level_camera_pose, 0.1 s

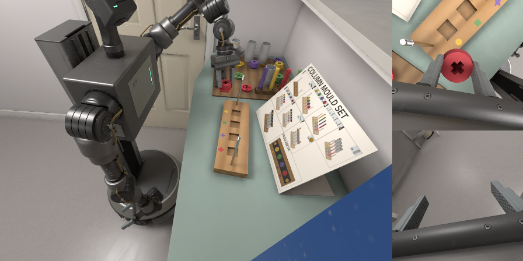R -374 1120 347, -81 37 -46, -32 39 87, 110. L 140 471 705, 13 94 -32, -93 0 -37, 48. Base. Camera 1487, 2 74 67, 100 -2 0
R406780337419537454468539587110 L535618426513594468407500463048 B500500500

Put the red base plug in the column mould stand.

L533620410512594468406500465042
